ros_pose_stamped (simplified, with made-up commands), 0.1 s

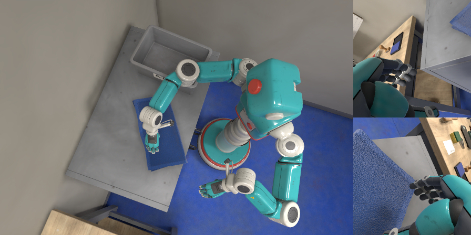R 448 -78 87, -6 -10 -99, 48 87 -11, 57, tips 9 -3 82, 14 64 82, 2 64 82, -9 64 80, -18 63 70. L 349 152 143, 11 -5 -99, -99 12 -11, 43, tips 10 -4 82, 14 -58 83, 2 -57 83, -8 -58 80, -18 -59 72. Camera 439 87 1033, -11 -23 -97, -90 44 0
right_pose: {position: {x: 0.4484, y: -0.0784, z: 0.0868}, orientation: {x: -0.249, y: -0.967, z: 0.054, w: 0.019}}
right_gripper: {position: 0.0570}
right_thumb: {thumb_x: 0.0094, thumb_y: -0.0026, thumb_z: 0.0820}
right_index: {index_x: 0.0142, index_y: 0.0643, index_z: 0.0824}
right_middle: {middle_x: 0.0023, middle_y: 0.0642, middle_z: 0.0823}
right_ring: {ring_x: -0.0087, ring_y: 0.0644, ring_z: 0.0803}
right_little: {little_x: -0.0180, little_y: 0.0632, little_z: 0.0704}
left_pose: {position: {x: 0.3493, y: 0.1521, z: 0.1432}, orientation: {x: -0.661, y: 0.749, z: -0.053, w: 0.023}}
left_gripper: {position: 0.0431}
left_thumb: {thumb_x: 0.0101, thumb_y: -0.0045, thumb_z: 0.0821}
left_index: {index_x: 0.0138, index_y: -0.0576, index_z: 0.0830}
left_middle: {middle_x: 0.0023, middle_y: -0.0575, middle_z: 0.0828}
left_ring: {ring_x: -0.0084, ring_y: -0.0576, ring_z: 0.0805}
left_little: {little_x: -0.0183, little_y: -0.0593, little_z: 0.0720}

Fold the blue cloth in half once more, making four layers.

right_pose: {position: {x: 0.4446, y: -0.0401, z: 0.0792}, orientation: {x: -0.172, y: -0.983, z: 0.053, w: 0.028}}
right_gripper: {position: 0.0587}
right_thumb: {thumb_x: 0.0095, thumb_y: -0.0035, thumb_z: 0.0820}
right_index: {index_x: 0.0142, index_y: 0.0653, index_z: 0.0824}
right_middle: {middle_x: 0.0022, middle_y: 0.0662, middle_z: 0.0824}
right_ring: {ring_x: -0.0087, ring_y: 0.0656, ring_z: 0.0803}
right_little: {little_x: -0.0180, little_y: 0.0662, little_z: 0.0694}
left_pose: {position: {x: 0.3227, y: 0.1787, z: 0.1475}, orientation: {x: -0.687, y: 0.726, z: -0.024, w: 0.013}}
left_gripper: {position: 0.0435}
left_thumb: {thumb_x: 0.0101, thumb_y: -0.0043, thumb_z: 0.0821}
left_index: {index_x: 0.0138, index_y: -0.0577, index_z: 0.0830}
left_middle: {middle_x: 0.0024, middle_y: -0.0568, middle_z: 0.0828}
left_ring: {ring_x: -0.0084, ring_y: -0.0578, ring_z: 0.0805}
left_little: {little_x: -0.0182, little_y: -0.0593, little_z: 0.0721}
